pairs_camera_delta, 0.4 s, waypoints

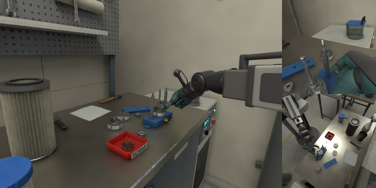R 116 53 735, -66 63 41, 39 -18 90, 41, tips 15 7 122, 15 89 122, 6 36 86, -9 31 76, -18 32 68. Base. Camera 319, 4 -96 -26

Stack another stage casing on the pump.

position x=+65 y=-26 z=+45 rotation rx=+1.0 ry=-9.5 rz=-3.4 grip=-1 thumb thumb_x=+0 thumb_y=+0 thumb_z=+0 index index_x=+0 index_y=-1 index_z=+0 middle middle_x=+0 middle_y=+0 middle_z=+0 ring ring_x=+0 ring_y=+0 ring_z=+1 little little_x=+1 little_y=+0 little_z=+3 | base forward=+0 left=+0 turn_left=+0.0
